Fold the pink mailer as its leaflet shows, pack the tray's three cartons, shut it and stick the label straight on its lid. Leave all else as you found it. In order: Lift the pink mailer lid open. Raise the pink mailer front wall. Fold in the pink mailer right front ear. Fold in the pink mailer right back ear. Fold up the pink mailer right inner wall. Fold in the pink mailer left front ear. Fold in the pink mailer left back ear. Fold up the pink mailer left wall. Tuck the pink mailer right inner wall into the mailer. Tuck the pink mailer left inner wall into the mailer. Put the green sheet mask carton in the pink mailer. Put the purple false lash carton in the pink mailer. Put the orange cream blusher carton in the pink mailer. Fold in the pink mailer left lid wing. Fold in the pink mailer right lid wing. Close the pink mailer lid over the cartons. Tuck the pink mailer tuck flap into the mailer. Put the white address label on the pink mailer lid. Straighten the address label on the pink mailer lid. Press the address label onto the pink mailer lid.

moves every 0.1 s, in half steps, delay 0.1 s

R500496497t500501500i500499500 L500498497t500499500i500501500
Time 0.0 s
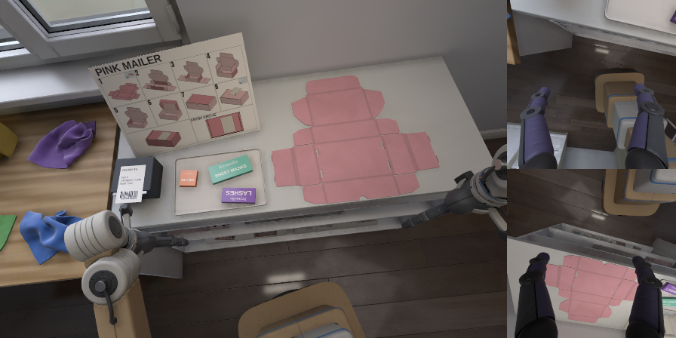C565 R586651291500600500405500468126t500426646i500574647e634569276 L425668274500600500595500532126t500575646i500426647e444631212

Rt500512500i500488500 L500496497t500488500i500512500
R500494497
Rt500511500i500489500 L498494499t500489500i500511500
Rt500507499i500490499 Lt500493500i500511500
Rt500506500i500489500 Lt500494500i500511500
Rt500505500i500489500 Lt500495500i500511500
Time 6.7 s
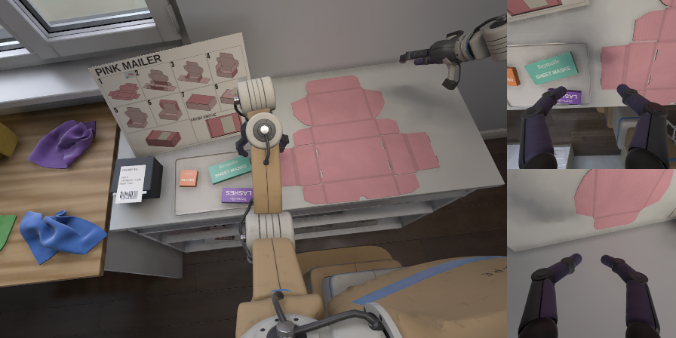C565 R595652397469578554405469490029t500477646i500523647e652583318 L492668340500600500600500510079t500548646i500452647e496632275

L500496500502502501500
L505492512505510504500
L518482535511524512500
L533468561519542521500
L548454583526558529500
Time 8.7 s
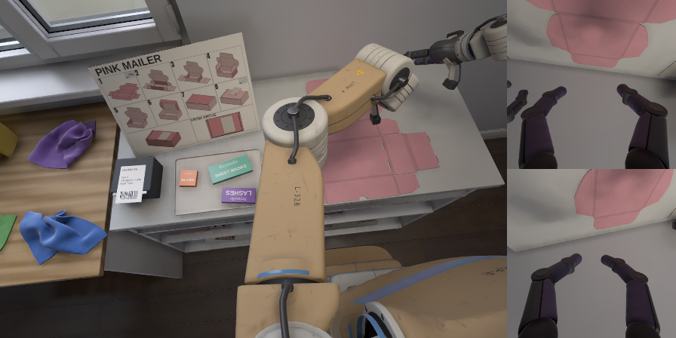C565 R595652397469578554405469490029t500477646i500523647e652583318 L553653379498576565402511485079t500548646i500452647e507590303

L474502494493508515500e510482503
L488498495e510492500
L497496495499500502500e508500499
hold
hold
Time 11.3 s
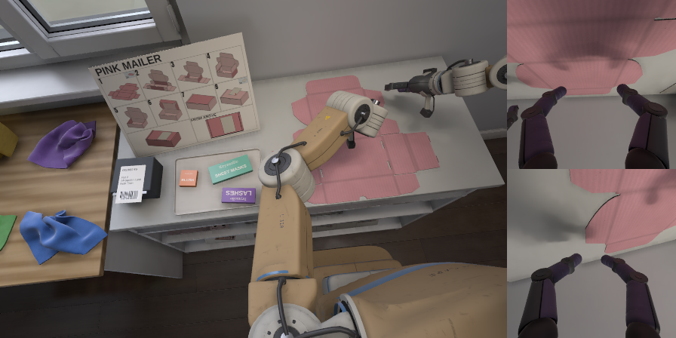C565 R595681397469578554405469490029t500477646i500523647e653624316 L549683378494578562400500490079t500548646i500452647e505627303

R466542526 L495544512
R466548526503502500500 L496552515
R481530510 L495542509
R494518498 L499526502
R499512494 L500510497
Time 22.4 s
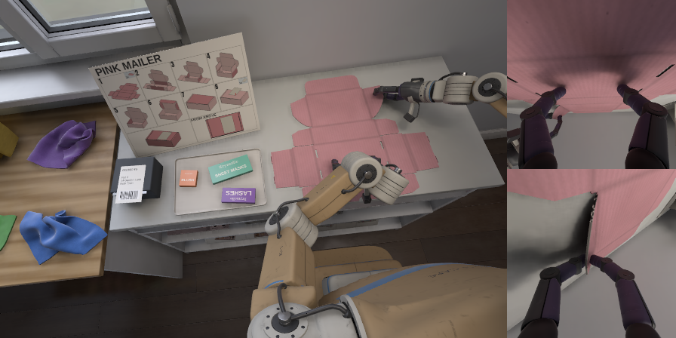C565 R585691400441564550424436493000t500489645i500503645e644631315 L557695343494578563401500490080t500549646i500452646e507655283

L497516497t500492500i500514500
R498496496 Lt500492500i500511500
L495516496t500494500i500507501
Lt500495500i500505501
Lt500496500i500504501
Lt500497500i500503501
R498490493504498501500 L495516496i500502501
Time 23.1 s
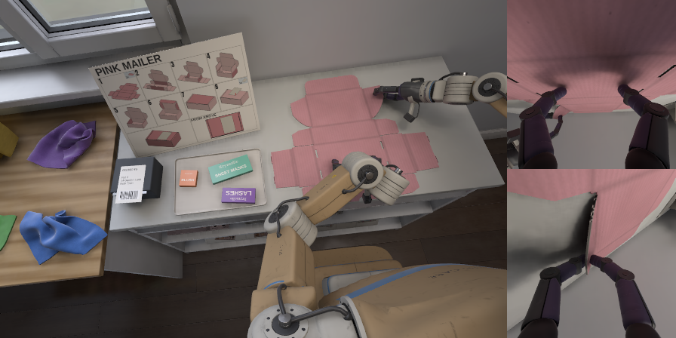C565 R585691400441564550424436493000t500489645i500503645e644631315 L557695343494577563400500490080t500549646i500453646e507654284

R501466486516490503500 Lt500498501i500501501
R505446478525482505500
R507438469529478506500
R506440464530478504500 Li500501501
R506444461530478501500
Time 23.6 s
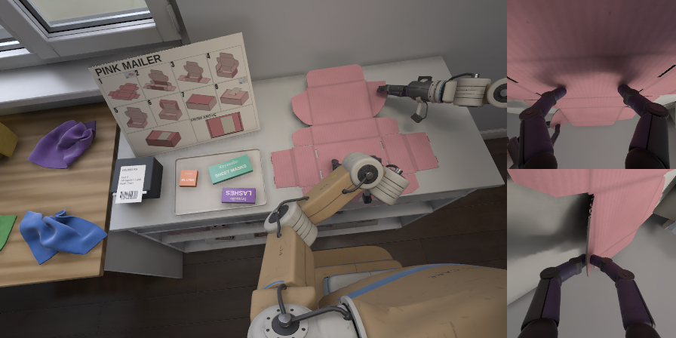C565 R585680396433552553428437471000t500489645i500503645e660636309 L557695343494577563401500490080t500549646i500453646e507654284

R507446459531478500500
R508450455531478497500
R508456455529478496500 L495514496t500499500
R509462461526472500500 Li500500501
R511470470520468504500
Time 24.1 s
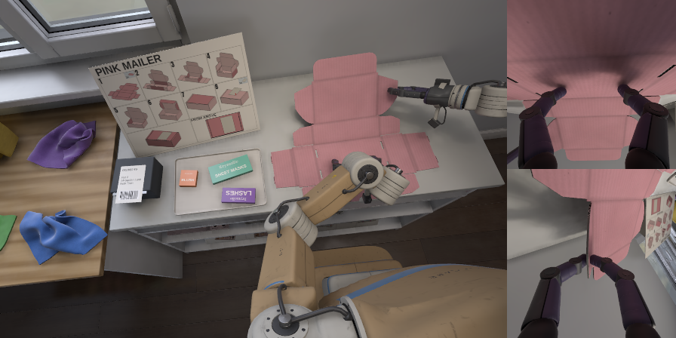C565 R587668385424540551435450442000t500489645i500503645e673637303 L557695343494577563401500490080t500549646i500452646e507654284

R512472473519466502500
R512474473520468501500
R512474473521468499500
R510476475520468498500
R510478475521470497500
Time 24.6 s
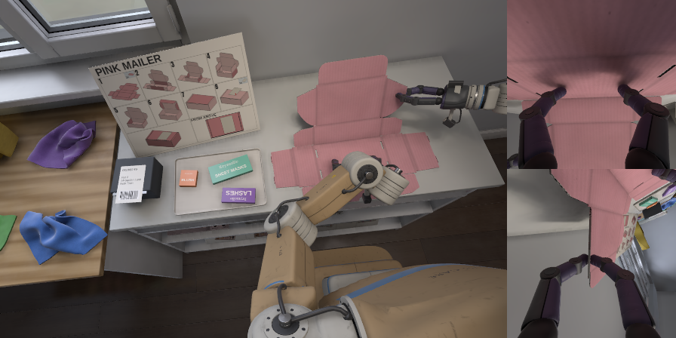C565 R589664377412533534455461420000t500489645i500503645e677634303 L557695343494577563400500490080t500549645i500452646e507655284

R510478472524470493500
R509480471523472491500
R507482472523472488500
R506484474524474486500i500481489
R506484474526476488500
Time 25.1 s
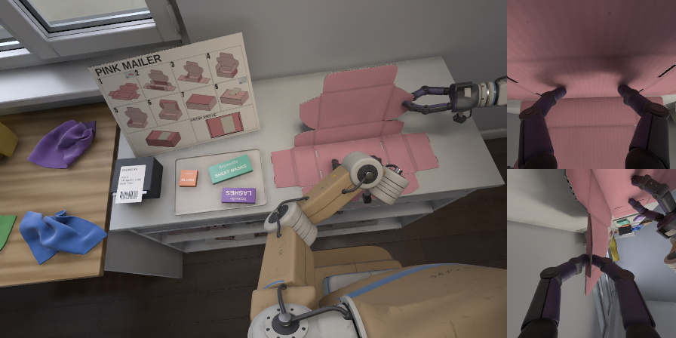C565 R591662369408536515478482404000t500489645i500504646e678626306 L557695343494577563400500490080t500549645i500452646e507655284

R507482469527474486500
R506482471526476485500
R504486473527478483500
R503488474528480484500
R503490471527480483500 L495516496
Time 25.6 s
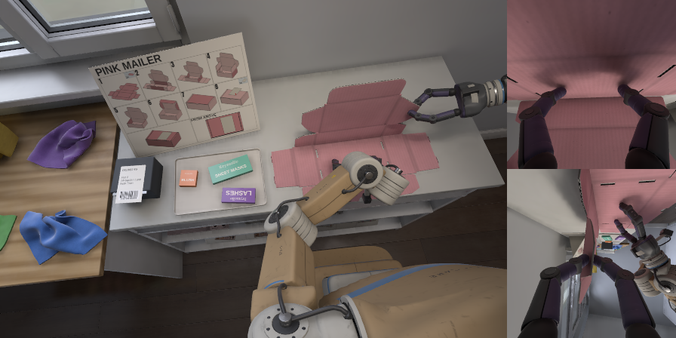C565 R592661362411546506496505400000t500489645i500504646e680620307 L557695343494577563400500491080t500549645i500452645e507655284

R501490470528480482500i500479487
R500492469530484483500e517474496
R500496466530490483500
R501498462532494483500
R499500460532496483500
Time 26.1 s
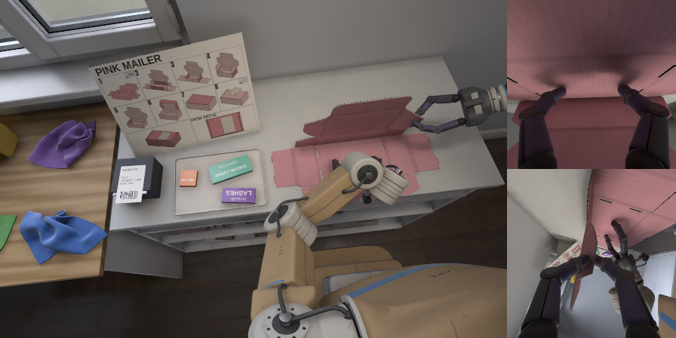C565 R593663353420559509513532406000t500489645i500505646e686615304 L558695343495577563400500491080t500549645i500452645e507655284

R499502460532500483500
R497506459532502483500
R497510459534504484500
R496512461534508487500
R497516459533510488500t500512495
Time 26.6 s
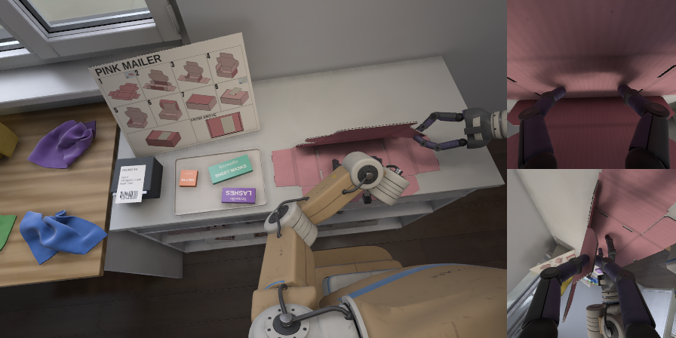C565 R594666345430565528518554418000t500489645i500505647e691615300 L558695343494577563400500491080t500549645i500452645e507655284

R498514462529508490500
hold
R496498489504500498500
hold
hold
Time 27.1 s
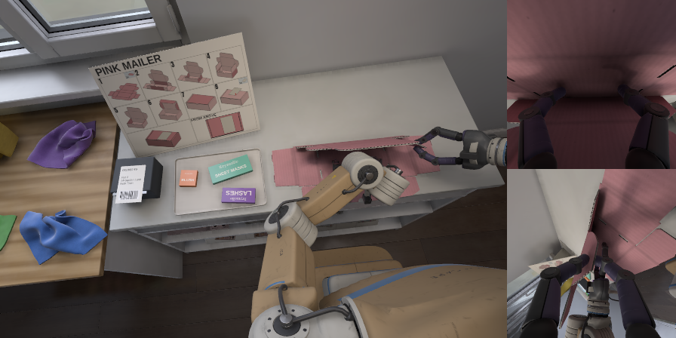C565 R594669340436563544517568428000t500489646i500505647e693620296 L558695343494577563400500491080t500549645i500452645e507655284

R495486509488500508500
R494478523476500519500
R494476529471500523500
R495478532471502523500t500509496i500483490
R493480533471502523500t500503499i500494497
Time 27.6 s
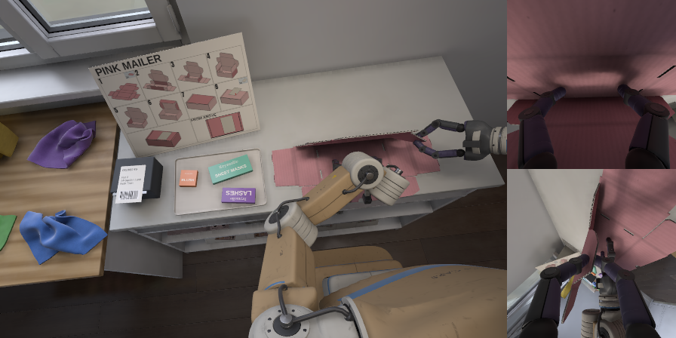C565 R594667344430561536510558419000t500489646i500505646e693618297 L558695343494577563400500491080t500549645i500452645e507655284

R493482533472502524500t500499500i500501500
R495482535472504524500t500497500i500503500
R496486536474506522500t500499500i500501500
R498490534474508522500t500498500i500502500
R498490534475510524500t500493500i500510500
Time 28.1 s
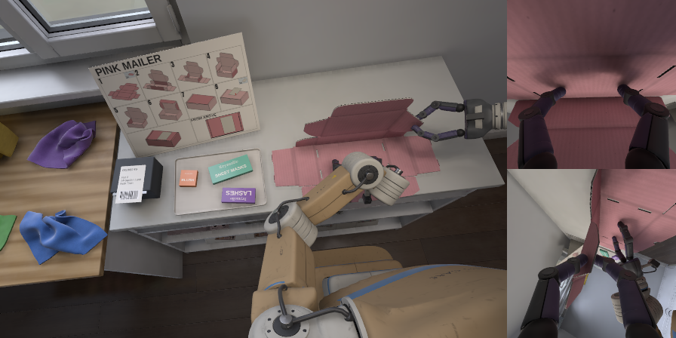C565 R593662353418552523497536407005t500486646i500508646e691619299 L558695343494577563400500491080t500549645i500452645e507654284

R496494530477514522500t500491500
R496496530476518519500i500508500
R497496529475520518500t500489499i500509500
R497496529476522517500t500494499i500507500
R497500526477524515500t500497500
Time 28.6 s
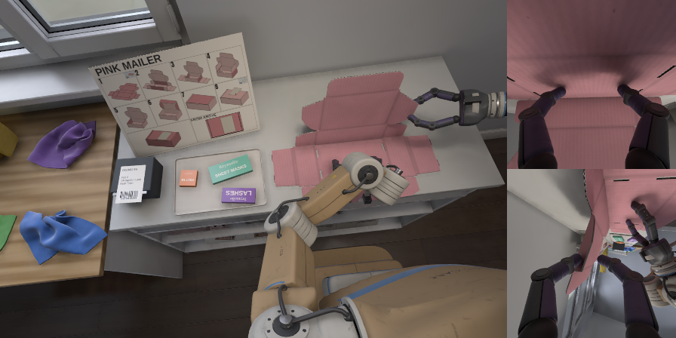C565 R592661362412540524479511403025t500476646i500517647e687624300 L558695343494577563400500491080t500549645i500452645e507654284

R501500524477524515500t500496500i500508500
R529500521477522512500
R554498516481516508500t500497500
R543496507489510504500t500501500
R514496501496504502500t500503500
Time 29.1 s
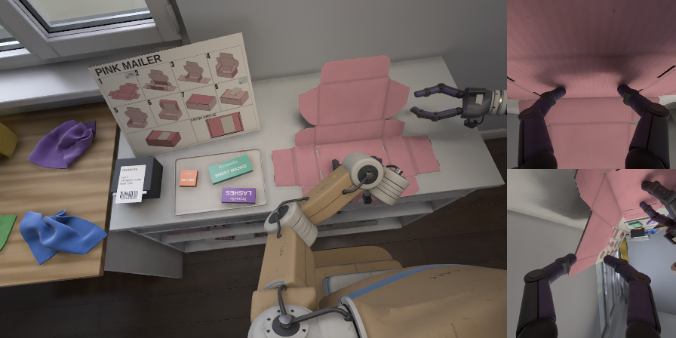C565 R598661369413536533460487409042t500468646i500527647e689627298 L558695343494577563400500491080t500549645i500452645e507654284

R500498500
hold
R498500493501498498500t500503500i500497500 L494512498
R501506467506492489500i500494499 L498494499
R505514437512486479500t500504500i500496500e528478482 L500476497496500499500t500498501i500506501e518518478
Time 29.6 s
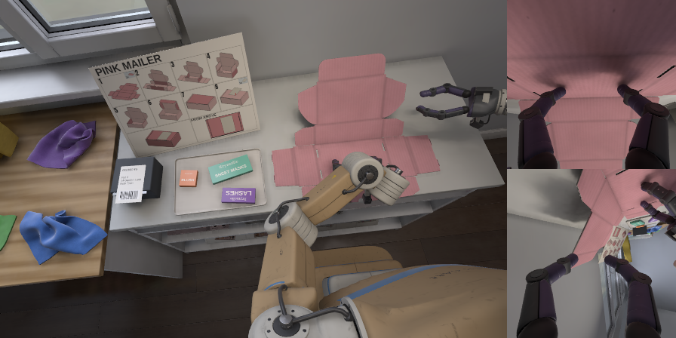C565 R600661369413536534459485410040t500471646i500528647e690626297 L558695343494578563400500491080t500549645i500452645e507655284

R506518420513482475500t500501500 L494468501489502491500t500494500i500512500e522526464
R505518421513482475500t500507499i500491498 L482474500483504486500t500489500i500518499e527530458
R503510453508488484500t500502500i500496499 L483486499488504490500t500499500i500498500e510520469
Rt500507498i500489497 Lt500503500e486512486
R498500496t500499501i500504501 L497498500e474508494
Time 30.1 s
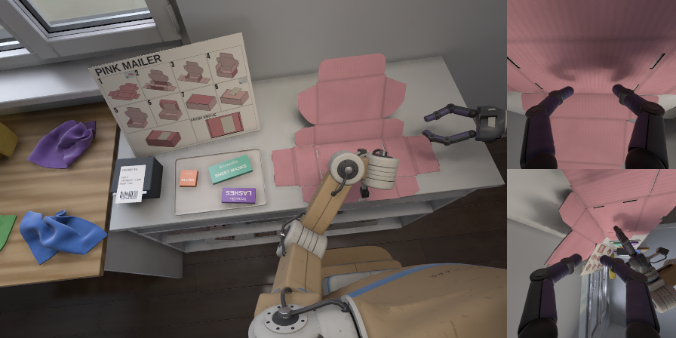C565 R602666352417549527470502405025t500478645i500519645e697621292 L556690344502584554400507493063t500542646i500462646e512662274

Le473506496
Le474504497
hold
Rt500499500 Le480502499
hold
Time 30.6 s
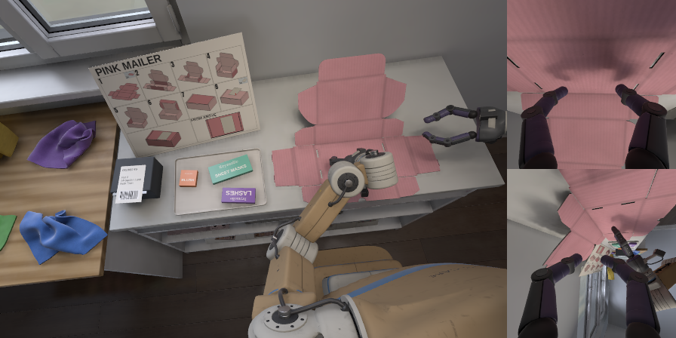C565 R602666352417549527470502405029t500477646i500522646e697622292 L555691344501584554400506493074t500546646i500455646e507663273

Le482500500
R496498492501500498500 L497494497498500496500t500499500i500502500
R488508467507492488500 L489488501490502490500t500495500i500508500
R484516448511488480500 L482486503483504486500t500499500i500502500e545512470
R489510463507492488500 L486492501488504490500t500494500i500508500e528506484
